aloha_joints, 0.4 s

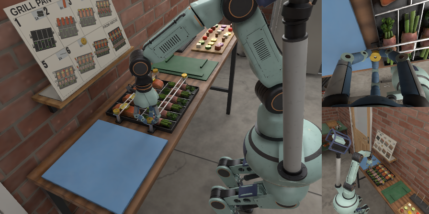R joints -24 11 102 -6 57 166, 408 180 67, 0 0 -100, -75 -66 0, 21, tips 0 -18 146, 16 10 146, -16 9 146. Torso joints 147. Base. Camera 48 810 692, 34 -71 -62, -93 -36 -10
[-0.424, 0.187, 1.785, -0.103, 0.990, 2.893, 0.15, 0.000, -0.018, 0.146, 0.016, 0.010, 0.146, -0.016, 0.009, 0.146, 0.147, 0.000, 0.000, 0.000]

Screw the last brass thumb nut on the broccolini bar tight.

[-0.422, 0.186, 1.782, -0.100, 0.995, 2.897, 0.16, 0.000, -0.021, 0.146, 0.018, 0.011, 0.147, -0.019, 0.010, 0.146, 0.147, 0.000, 0.000, 0.000]
